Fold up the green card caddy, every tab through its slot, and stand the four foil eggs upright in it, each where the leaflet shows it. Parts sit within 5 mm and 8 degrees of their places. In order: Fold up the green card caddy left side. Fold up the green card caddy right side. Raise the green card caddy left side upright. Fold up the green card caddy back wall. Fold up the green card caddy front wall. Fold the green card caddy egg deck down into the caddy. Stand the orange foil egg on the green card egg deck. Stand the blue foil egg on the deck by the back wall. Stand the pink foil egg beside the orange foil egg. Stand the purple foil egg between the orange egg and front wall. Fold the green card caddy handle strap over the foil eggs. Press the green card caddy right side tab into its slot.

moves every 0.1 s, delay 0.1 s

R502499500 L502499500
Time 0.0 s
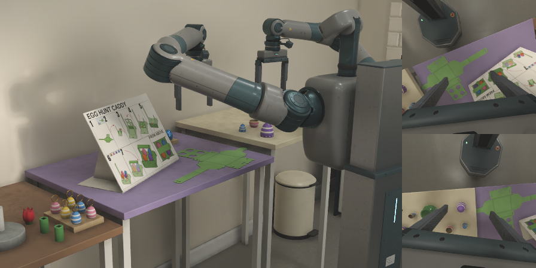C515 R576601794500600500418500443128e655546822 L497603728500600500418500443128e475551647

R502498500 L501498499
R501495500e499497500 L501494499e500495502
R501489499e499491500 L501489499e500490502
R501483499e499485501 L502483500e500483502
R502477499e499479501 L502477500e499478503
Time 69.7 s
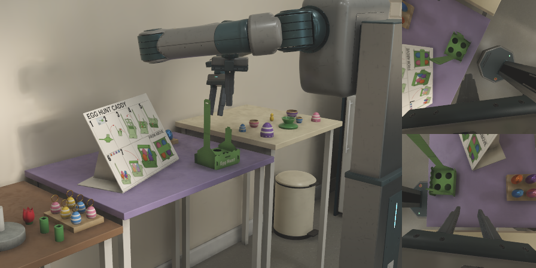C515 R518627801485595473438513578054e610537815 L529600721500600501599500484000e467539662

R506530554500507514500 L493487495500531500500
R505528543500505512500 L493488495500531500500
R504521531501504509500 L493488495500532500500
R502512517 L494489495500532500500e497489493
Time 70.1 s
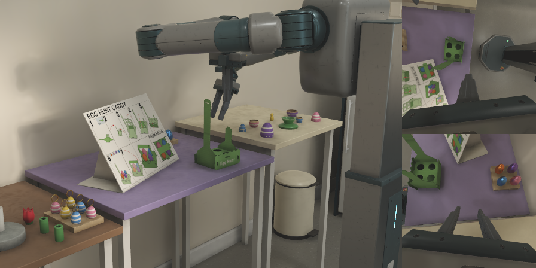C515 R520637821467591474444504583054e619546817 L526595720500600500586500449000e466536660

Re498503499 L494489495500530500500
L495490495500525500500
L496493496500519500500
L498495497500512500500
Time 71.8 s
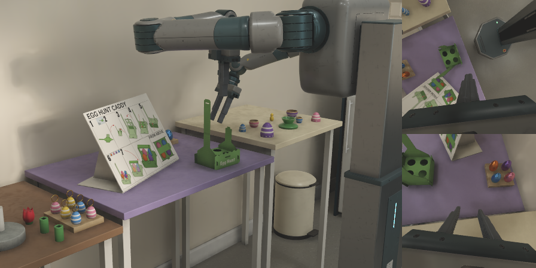C515 R518640825462589475445500583054e618548817 L522590718500600500557500418000e463532656

L494502498 B539521530
B543523533
B544524533
B541522531
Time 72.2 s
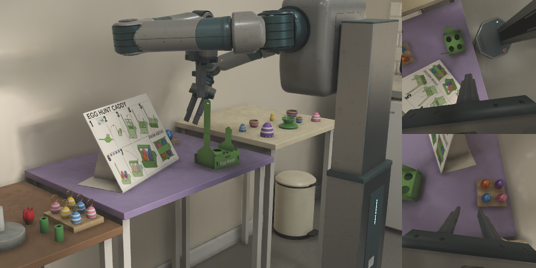C515 R486641820465589472438501578054e587549820 L499591713500600500564500423000e448532647

B534518527
B525513520
B515508512
hold
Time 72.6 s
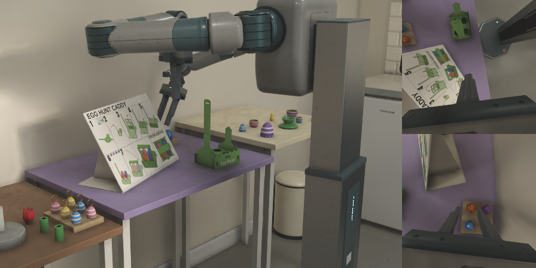C515 R457640813467589469432500573054e560548822 L479591707500600500569500428000e433531638

hold
hold
hold
hold
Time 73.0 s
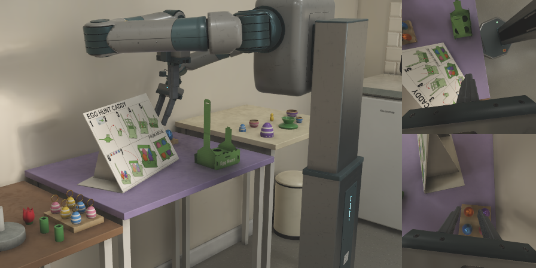C515 R456639812467589469432500573054e557548822 L479590707500600500570500428000e432531637

hold
hold
hold
hold
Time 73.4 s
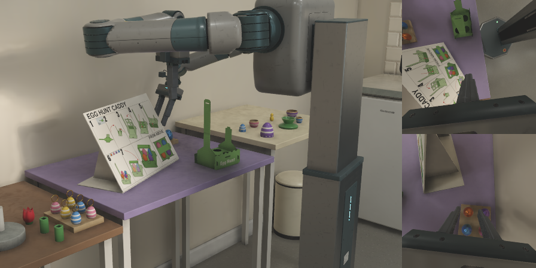C515 R455640812467589469431500573054e556548821 L478591707500600500570500428000e432532637

hold
hold
hold
hold
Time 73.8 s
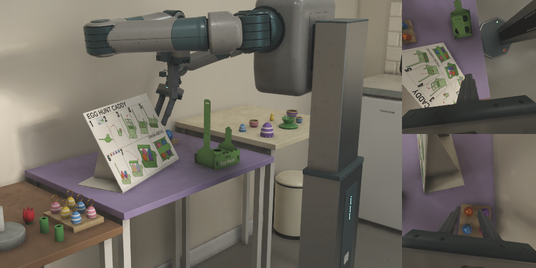C515 R456640813467589469432500573054e557548822 L478590707500600500570500428000e431532637

R501508500
R501518500
R500528501
R500533501
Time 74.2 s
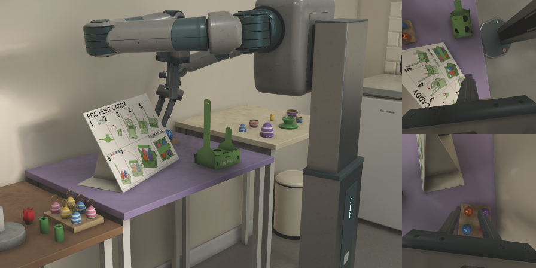C515 R456642813467589469431500573054e556550821 L478590707500600500570500428000e431532637

R500533500
R500529499
R501521499
R501514499
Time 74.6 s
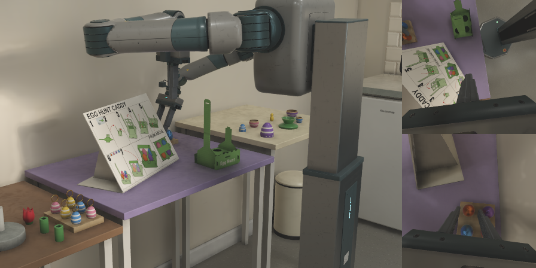C515 R455652813467589469431501573054e554557817 L478591707500600500570500428000e431532637

R501507499
hold
hold
hold
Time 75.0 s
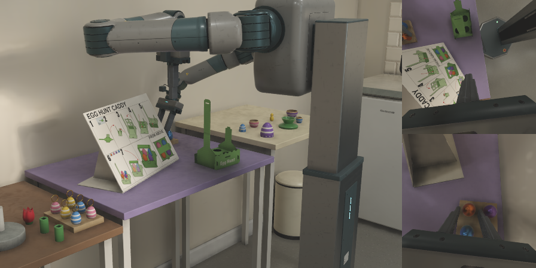C515 R455656813467589469431500573054e553559816 L478590707500600500570500428000e431532637

R501499499500500500482
hold
hold
hold
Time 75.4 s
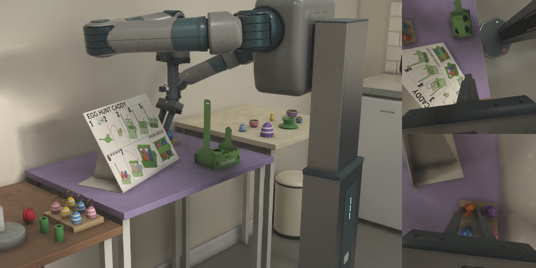C515 R455656813467589469431500573038e553559816 L478590707500600500570500428000e431532637

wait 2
R501489499
R502477499
R504460497
R507447492500499500500
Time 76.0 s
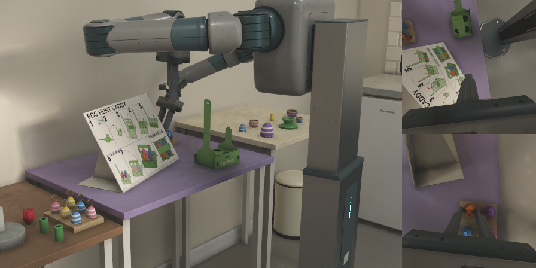C515 R455653813467589469432500573038e553558817 L478591707500600500570500428000e431532637

R515444483500494500500
R524446473500489500500
R535455462500483500500e523471517
R543462454500480500500e526473516
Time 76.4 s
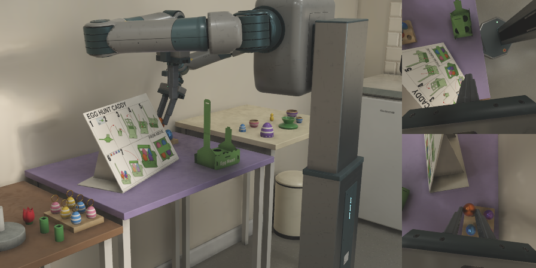C515 R460637808469589467427500568038e560548823 L478590707500600500570500428000e431532637

R548471447499478500500
R551478444499477499500
R553485442499477499500
R554491441499477499500
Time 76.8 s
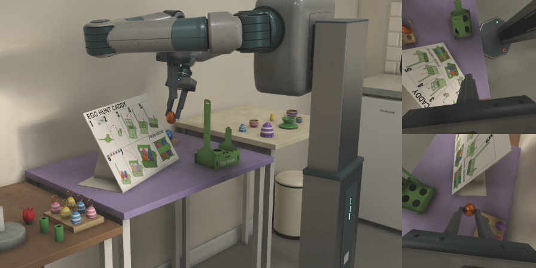C515 R474628792477589461413499550038e569540828 L478590707500600500570500428000e431532637

R554495440499477500500e512497504
R554498439499477500500
R554499439499477499500
R555501440499477499500
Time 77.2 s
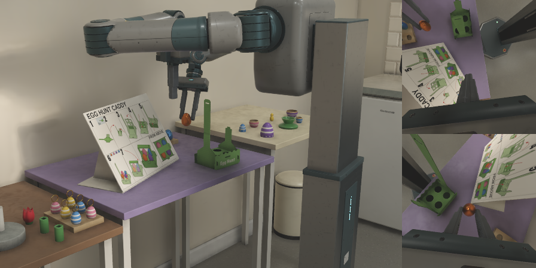C515 R490626774487589457404499528038e575538830 L478590707500600500570500428000e431532637

R554505441500480499500
R552511443500483499500e498508499
R550517446499489500500e498510498
R545521450e498515497
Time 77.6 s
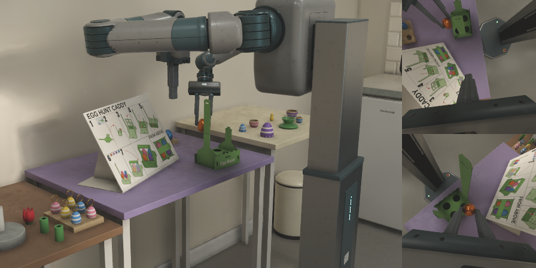C515 R507628756496589455400500507038e576539830 L478591707500600500570500428000e432532637

R537520460499497500500
R527516470
R517510482
hold
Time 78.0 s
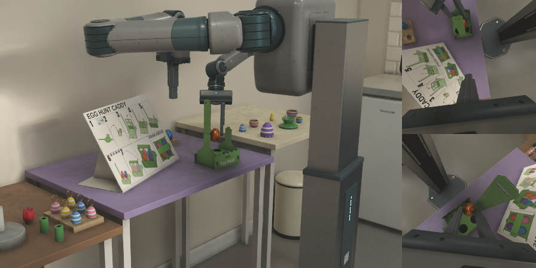C515 R518635744498589455400500504038e576543830 L478590707500600500570500428000e431532637

hold
hold
hold
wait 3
R500508498
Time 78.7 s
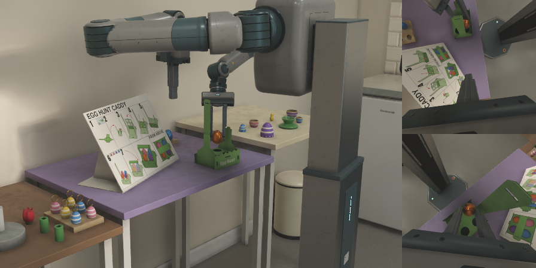C515 R519635743498589454400500504038e576544830 L478590707500600500570500428000e431532637

R500517497
R501526497
R501531497
R501530498
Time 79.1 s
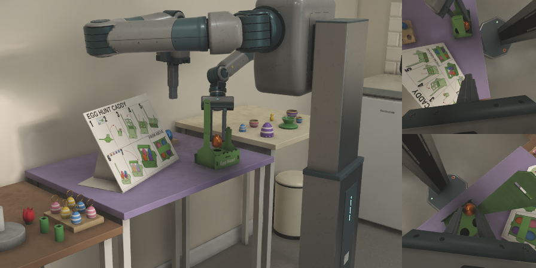C515 R519641742499589454400500503038e575547829 L478590707500600500570500428000e431532637

R501527499
R501520499
R501513499e496506497
R501507499
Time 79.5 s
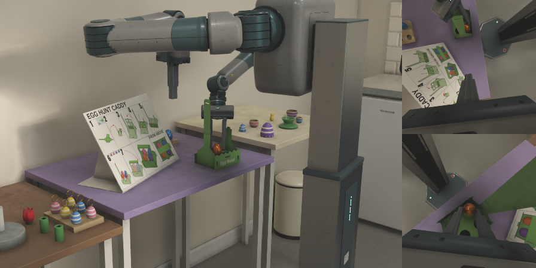C515 R519649742499589454400500503038e574553827 L478590707500600500570500428000e431532637

R500502499500500500508
hold
hold
hold
hold
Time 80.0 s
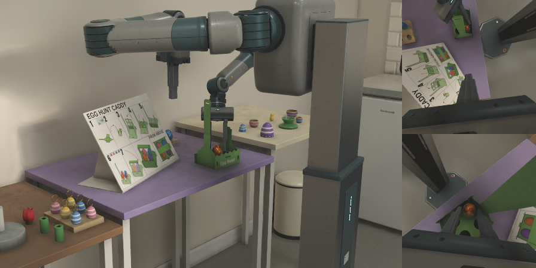C515 R519650742499589454400500503046e574553827 L478590707500600500570500428000e431532637

hold
R501490499
R501478500
R498461503
R495449508501501500508
R488448519502507499500e507465509
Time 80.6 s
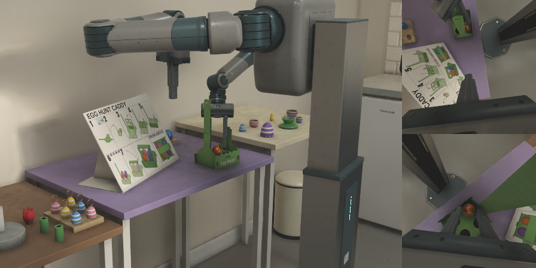C515 R519645742498589454400500504046e574550828 L478591707500600500570500428000e432532637

R480454530503513498500e510467509
R471467544503519497500e510472507
R464478554504522497500
R459487561505524497500
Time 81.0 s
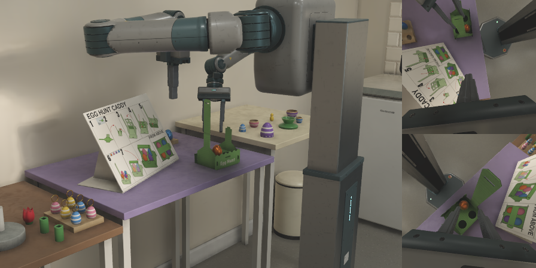C515 R513631751495590457401501514054e577540831 L478591707500600500570500428000e432532637

R457492564505525497500
R457496566505525497500
R457498566505525497500e493493499
R456498566505525497500e486493497
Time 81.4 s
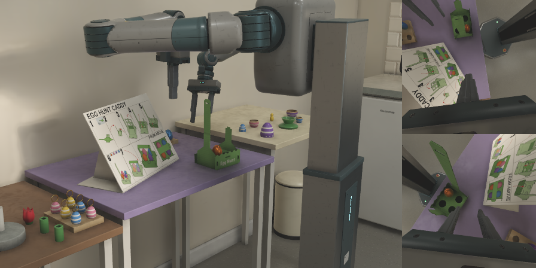C515 R500628770488592463408504540054e579536832 L478590707500600500570500428000e431532637

R456500566506525497500e483494496
R457504565506525497500e478498494
R458509564506525498500e476502493
R459516563506525498500
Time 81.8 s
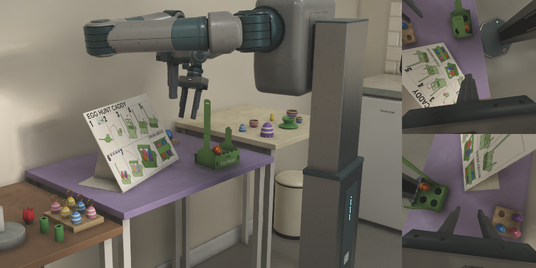C515 R486628791483595472422505563054e575534831 L478590707500600500570500428000e431532637

R460524561506525498500
R461529559506525497500
R464531554506524497500
R471527544505519498500
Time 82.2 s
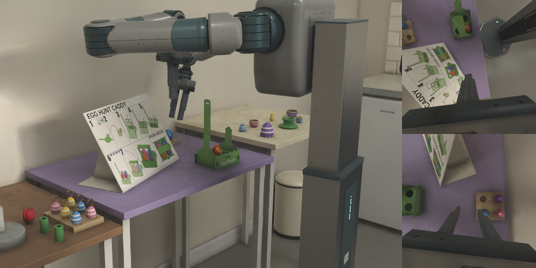C515 R473634811480596482442503581054e566537828 L478590707500600500570500428000e431532637

R479520532505514499500
R489512518
R495506508502504500500
hold
